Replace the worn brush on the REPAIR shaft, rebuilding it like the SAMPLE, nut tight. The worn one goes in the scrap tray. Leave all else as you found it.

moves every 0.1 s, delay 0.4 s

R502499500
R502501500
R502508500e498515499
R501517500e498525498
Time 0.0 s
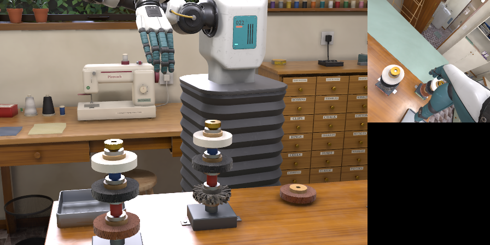C515 R486539535500600500533500406096t515488623i521606624m504606625r487607622l472604602e430491624

R501525500e497535498
R501525500e496540497
R502523500e496540497
R502520500e497539497
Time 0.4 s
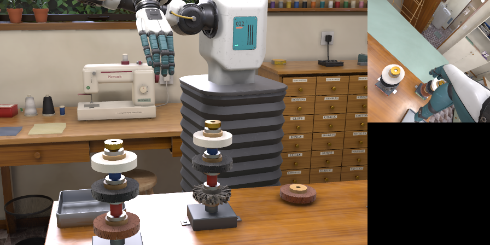C515 R486542535500600500533500406096t515488623i521606624m504606625r487607622l472604602e430493623

R502515501e498532498
R501508501e499522499
hold
R501496500
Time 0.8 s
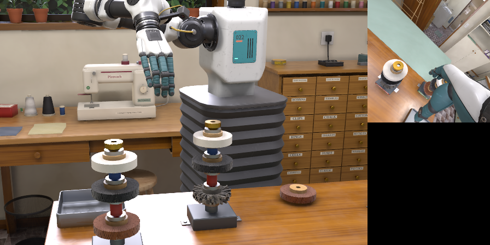C515 R486554534500600500533500406096t515488623i521606624m504606625r487607622l472604602e429509622

hold
hold
hold
B499503500
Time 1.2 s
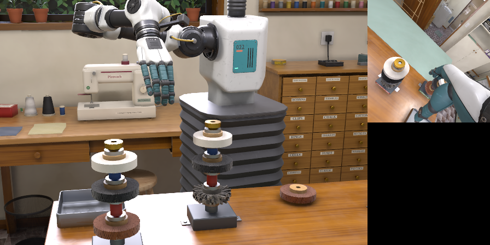C515 R486557535500600500533500406096t515488623i521606624m504606625r487607622l472604602e428517622

B496510500
B491521500
B486532500
B483540499
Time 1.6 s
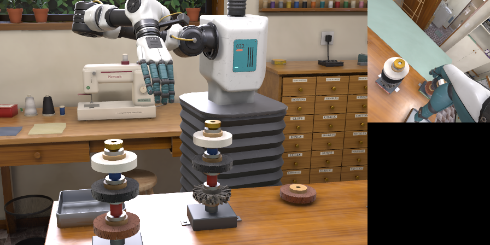C515 R486557535500600500533500406096t515488623i521606624m504606625r487607622l472604602e428516622

B481545499
B479548499
B479549499
B480546499
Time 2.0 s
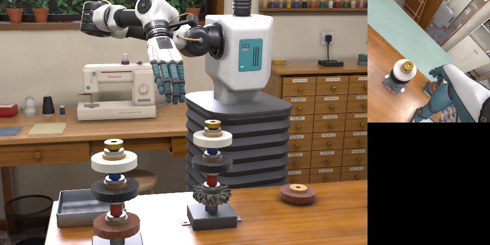C515 R494557542500600500533500406096t515488623i521606624m504606625r487607622l472604602e435516629

B483540500
B486533500
B490523500
B495512500
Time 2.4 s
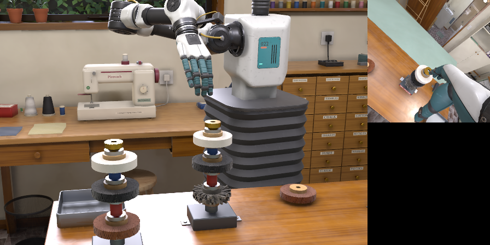C515 R511557559500600500533500406096t515488623i521606624m504606625r487607622l472604602e452516644

hold
hold
hold
hold
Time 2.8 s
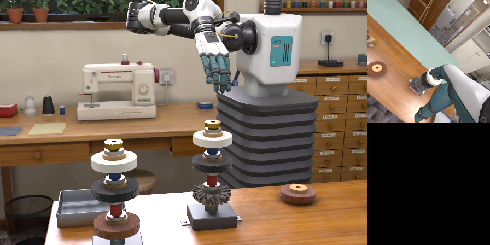C515 R522556568500600500533500406096t515488623i521606624m504606625r487607622l472604602e464517655

hold
hold
hold
hold
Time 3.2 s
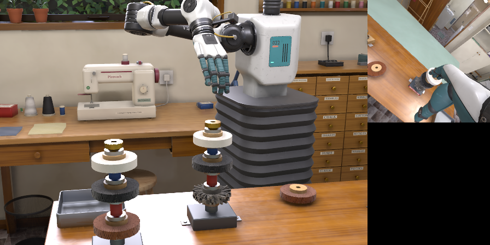C515 R520557567501600500533500406096t515488623i521606624m504606625r487607622l472604602e464517655

hold
hold
hold
Rr500499500
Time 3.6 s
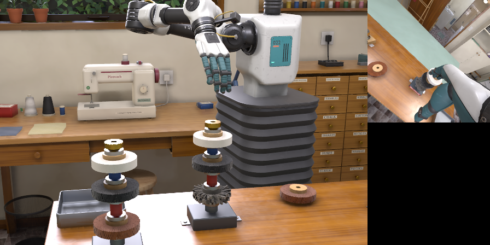C515 R521557568500600500533500406096t515488623i521606624m504606625r487607622l472604602e464516656

Ri501500500m501500500r500480501l501492504
Ri502500500m502500500r501448487l503463506
Ri502500500r502438457l507439486
Rr502460447l506448460
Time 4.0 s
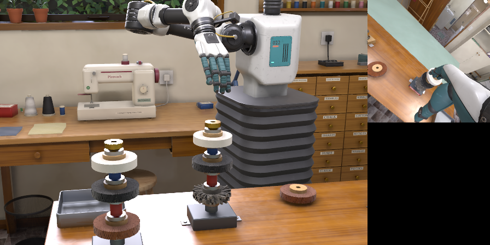C515 R521557568500600500533500406096t515488623i521606624m504606625r487607622l472604602e464517656

Rl504475456
Rr501499488l501496474
Rr500500498
Rr500500498
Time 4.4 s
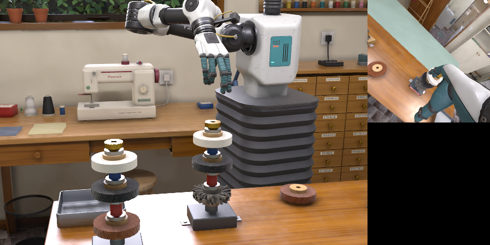C515 R521557568500600500533500406096t515488623i523605624m506606625r489544593l477551599e464517656

R500497499r500500498l500500498
R496494495499502499500r500500498
R491490491497505498500r500500498l500500498
R485487486496508497500
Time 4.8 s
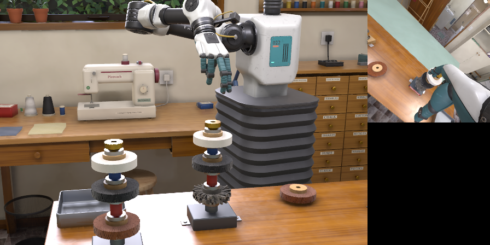C515 R521557568500600500533500406096t515488623i523606624m506606625r490540569l479538563e464517655

R479484482495510495500l500500499
R474482480494512494500
R470483479495514493500
R467486478496516492500e503534489
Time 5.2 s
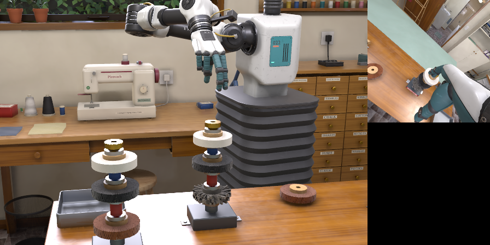C515 R518554565502600497528497404096t515488623i523606624m506606625r490540567l479539561e464519655

R466488478497517491500e507541485
R467494478498517489500e512542480
R470499479500517488500
R475505480502517487500
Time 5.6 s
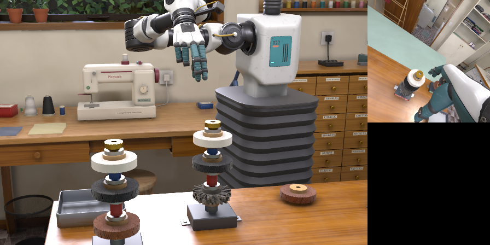C515 R506548556511599489509488401096t515488623i523606624m506606625r490540566l478539560e463531653

R482508482504516487500
R491512483506514488500
R499514484507512488500
R506515485508510489500
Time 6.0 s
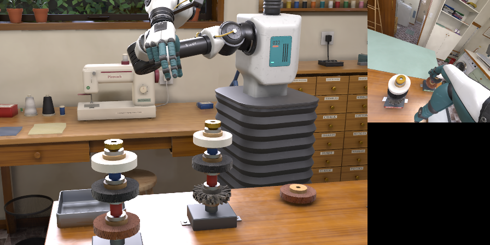C515 R492546546525596483482488402096t515488623i523606624m506606625r490540566l478539560e468547645

R511514487508508490500
R515511490508506492500
R517508492508505493500
R517505494507503494500
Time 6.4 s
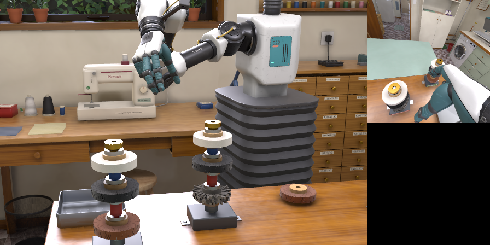C515 R489552539539591486462502408096t515488623i523606624m506606625r490540566l478539560e479558633

R514503496505502496500
R510502499503501498500
R506500500502501499500
hold
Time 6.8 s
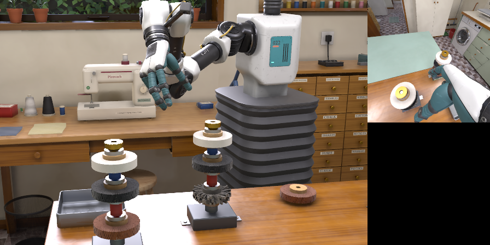C515 R496557534550587493455519412096t515488623i523606624m506606625r490540566l478539560e492562623

hold
hold
hold
hold
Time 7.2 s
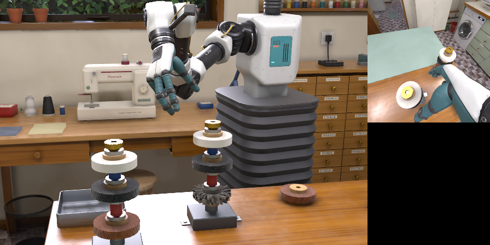C515 R500558533552585497455524414096t515488623i523606624m506606625r490540566l478539560e497562619

R501497503
R501496504
R501496503
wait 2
R507499500501504505500t500502501i500497501m500498500
R512499499503508509500t500512501i500485501m500488500
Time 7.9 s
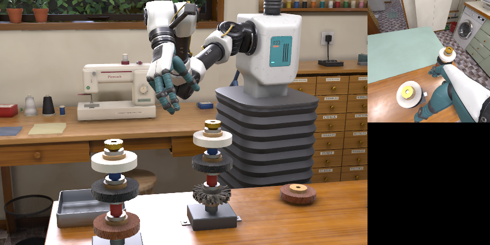C515 R500558533552585496454524414096t515488623i523606624m506606625r490540566l478539560e497562619

R516499499504511512500t500511501
R517499499504512513500t500513501i501489500m500488500
R517500498504512513500t500512500i501490500m500488500
R516501498505512513500t500512500i500489500m500488500
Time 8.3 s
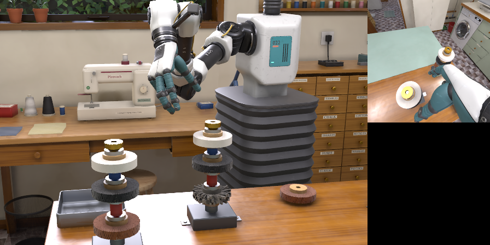C515 R501558533548587495450523416096t515489623i523603625m506605625r490540566l478539560e499562618

R515502499505512513500t500506500i500501500m500493500
R515503499504512513500t500510499i499496499m500495499r500500499l501501498
R516505498504512514500t500503500i500497500m501496500r500501500l500500499
R516507498505512513500t500502500r500500501
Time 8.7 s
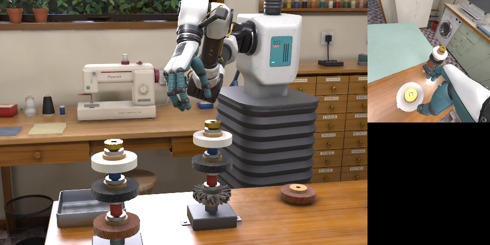C515 R507559531531595494433517428065t515506625i524585626m506588625r490540566l478539560e516564611

R514508498504510512500t500511499i500495500m500494499r500500499
R511507499503508510500t501525495i499489498m499488497r500500497l501501498
R506503501t500498500i500501500m500501500r500500501l501500500
R502499501500502502500r500500501
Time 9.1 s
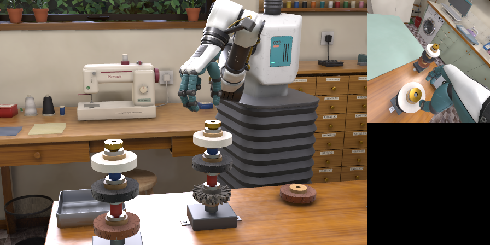C515 R512562530511599497419507442050t515515624i523580625m506580625r490540566l479539559e532563608

Ri501506501
hold
R501500502
R501506502500500499500
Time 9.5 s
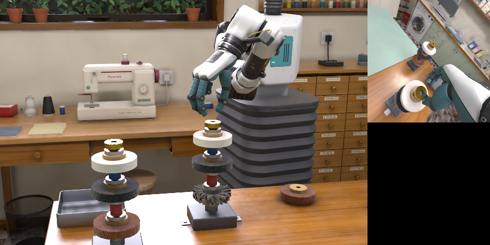C515 R516565530500600500413500450035t515525623i523576625m506575624r490540565l479539559e541563607

R501511502
R500511502
R500510502
R501508502
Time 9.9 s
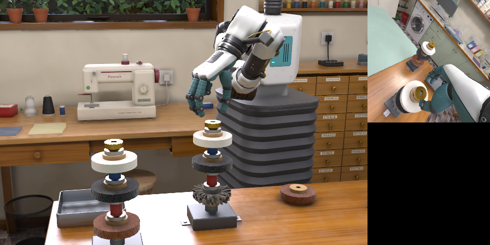C515 R516565530500600500413499451049t515515624i524579626m507579625r490540566l479539559e541563607

R501507502
hold
hold
hold
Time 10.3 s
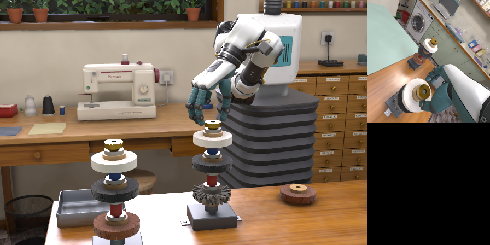C515 R515571530500600500413500451049t515515624i524579626m507579625r490540566l479539559e540566609

Rt500506500i500495500m500495500
hold
Ri500494500m500495500
Rt500504500i500494500m500496500
Rt500499500i500494500m500496500
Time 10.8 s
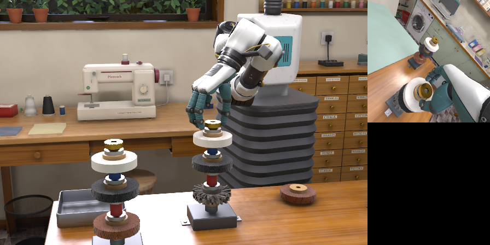C515 R516572530500600500413500451049t515515624i524579626m507579625r490540566l479539559e540568609

Ri500494500m500496500
Ri500494500m500496501
Ri500499500m500496501
Rm500495500
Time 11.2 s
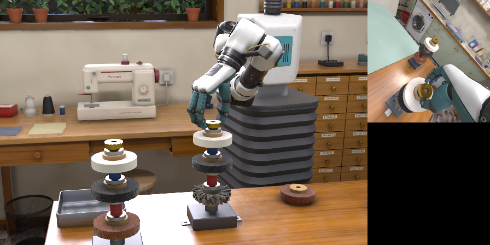C515 R516572530500600500413500451038t515520624i524572626m506573625r490540566l479539559e540568609

Rm500494499
Rm500497500
Rt501513498i499492498m500494498r500500499l500501499
Rt502525494i498486496m499489495r500500497l500500498
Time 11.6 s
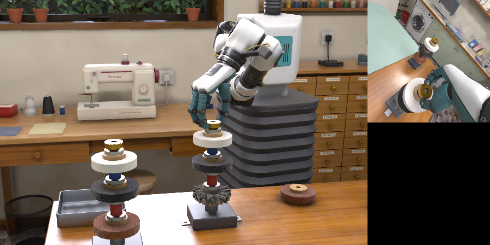C515 R515572530500600500413500451034t515518624i524568626m506568626r490540566l479539559e540568609

Rt502527493i498485496m499487494l501500497
Rt502525494i498486496m499488495r500500497l501500497
Rt502525493i498485496m500487495r500500497
Rr500500497l500500498
Rr500500497l500500498
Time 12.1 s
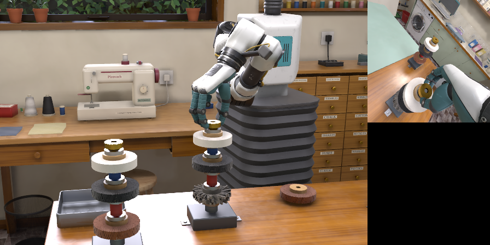C515 R515572530500600500413500451029t515521624i524567625m506565625r490540564l479539558e540568609

Rt502527492i497485495l500501498
R501498501500496500500t502532490i497482494m499484493r500501497l500501498
R502498501500491500500t503535488i497480493m499483492l500501498
R502498502500486500500t502532490i497482494m499484493
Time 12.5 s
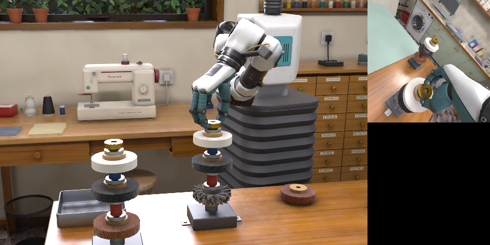C515 R515572530500600500413500451029t515521624i525566626m506564625r490540560l479539555e540568609

R502498502500483500500t503535488i496481493m499483492r500501499l500501499
R502498502500479500500
R501498502500475500500r499501499l500501499
R501499502500470499500t502534488i497480493r499501499
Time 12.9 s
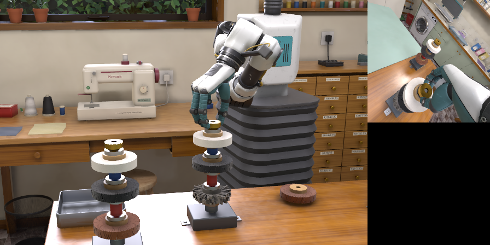C515 R516572530500600500417500444028t515522624i525566626m506564625r490541557l479540552e539569610

R501499502500464499500
R501498502500459500500
R502498502500455500500
R502499502500453500500
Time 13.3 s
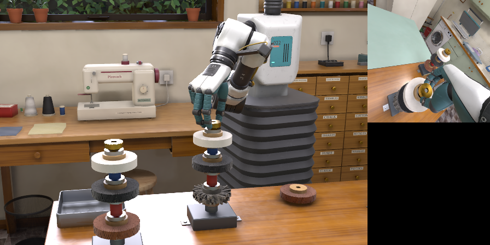C515 R516572529500600500440500420028t516522624i524567626m505564625r490542556l478541551e534573612

R502499503500452499500
R501498503500452499500
R501499503500453499500
R501498503500456500500
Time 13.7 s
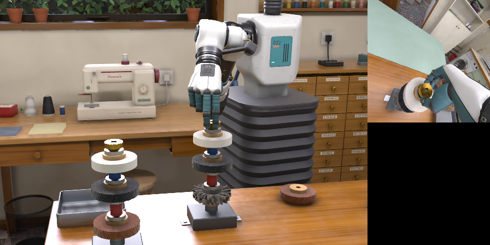C515 R516572529500600500497500400028t515522624i524567626m505564625r490542556l478542551e521574615

R500498503500460500500
R500499503500464500500
R500499504500476500500
hold
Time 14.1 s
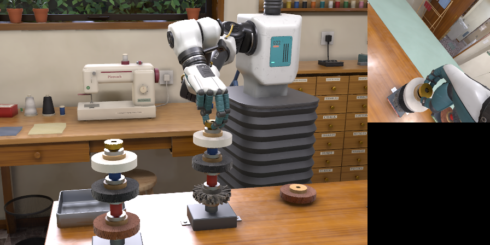C515 R516572529500600500561500421028t515522624i524567626m505565625r490542556l478542551e511567614

R500499504500498500500
hold
R501498503
hold
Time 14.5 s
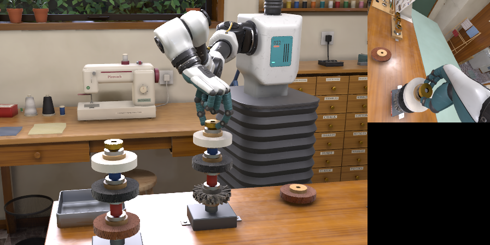C515 R517572529500600500589500453028t515522624i524567626m505565625r490542556l478542551e515553609

hold
hold
hold
hold
hold
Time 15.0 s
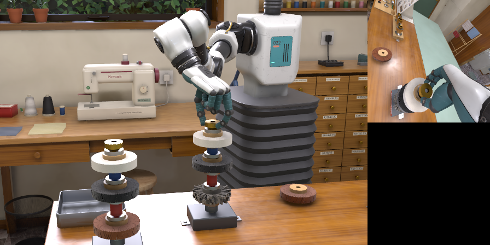C515 R517572529500600500589500454029t515521624i524567626m505565625r490542556l478542551e515553608

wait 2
Rt501519495i498488497m501490496
Rt500502500i500499500m500499500
Rt500498500i500502500m500502500
R501498503t500497500i500504500m499504500
Rt500493499i500509499m500510499r500499502l500499501
Rt501493500i500509499m501512499r500499504l500499504
Rt501498500i500506500m501508500l500499503
Ri500501500m501502500r500499506l501499505
R501498501500503500500t500492500i500510500m501510500
R500497502500511500500t500479500i500522500m500521500r500499505l500500503
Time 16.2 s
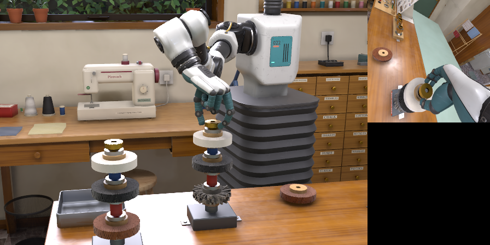C515 R517572529500600500589500454042t514516624i524574625m505573625r490542557l478541551e515552608

R499497503500521500500t500481500r500500502l500500502
R500497503500533500500m500511500r500500502
R500497502500540500500
R501497502500543500500l501500501
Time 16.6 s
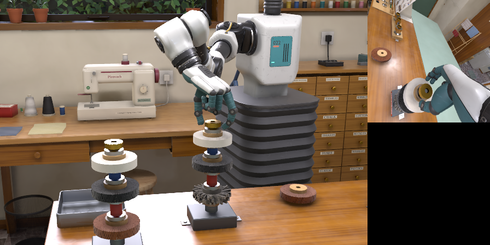C515 R517572529500600500587500451058t515510624i524583626m506584625r490540564l478540557e515553608

R502493501500535500500
R502485501500519500500l501499501
R501483501
hold
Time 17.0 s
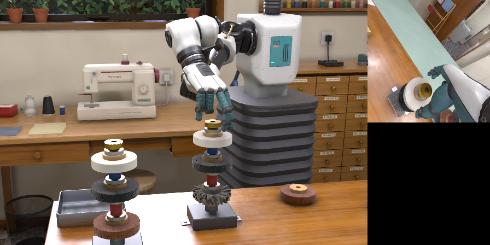C515 R516572529500600500553500415090t515494624i524599626m506599626r490540566l478540558e511565614

R500496502
R500498502
hold
hold
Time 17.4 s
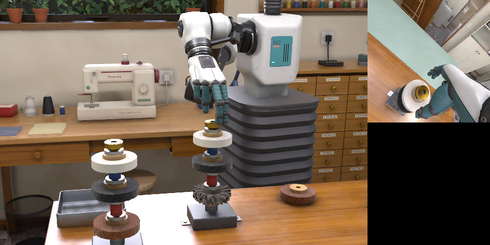C515 R517567529500600500530500405090t515494624i524600626m506599626r490540566l479539560e514568614

Rt500499500i498502500m499489500
Rt500496500i495504499m498463486
Rt500495499i493505498m499449463
Rt500495499i493504499m501463456
Ri496502499m501483469
